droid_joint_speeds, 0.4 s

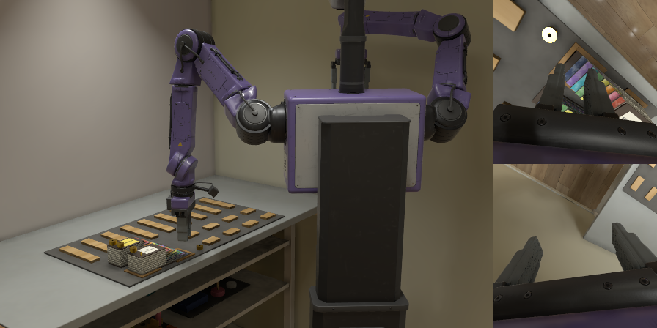R joints 143 19 60 81 102 113 -167, 483 -75 462, 0 0 -100, 0 100 0, 94. L joints 146 29 -50 140 111 -12 -80, 181 453 69, 0 1 -100, -99 16 0, 28. Torso joints 824. Base. Camera -1448 280 678, 97 -1 -24, -1 -100 -1

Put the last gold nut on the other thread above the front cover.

[0.00, 0.00, 0.00, 0.01, 0.00, 0.00, 0.01, 0.00, -0.25, -0.11, 0.41, -0.01, 0.83, -0.04, 0.54, 0.70, 0.000, 0.000, 0.000, 0.000]
